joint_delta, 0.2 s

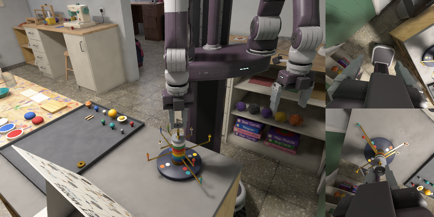R joints 13 17 30 108 0 26 -8, 385 -264 190, 0 0 -100, -9 -100 0, 31. L joints -12 14 29 106 0 31 12, 396 119 218, 0 0 -100, 0 -100 0, 94. Torso joints 764. Base. Camera 990 -377 621, -85 9 -51, 14 99 -6

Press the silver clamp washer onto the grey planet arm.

R500505503498500494500490
